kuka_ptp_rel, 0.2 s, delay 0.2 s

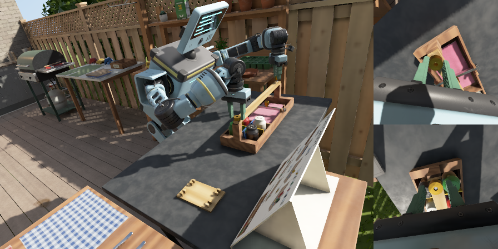R joints 119 38 -62 93 88 -116 144, 544 -233 963, -1 0 -100, -100 0 1, 42. L joints 137 43 -86 93 101 -103 98, 541 239 976, -1 0 -100, 71 -70 -1, 28. Torso joints 312. Base. Camera 990 -1011 1425, -61 64 -47, 77 62 -17

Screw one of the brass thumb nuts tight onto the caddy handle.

R: PTP_REL {A1 0.04, A2 0.00, A3 -0.07, A4 0.04, A5 -0.04, A6 0.01, A7 -11.44}
L: GRIP(22.0)
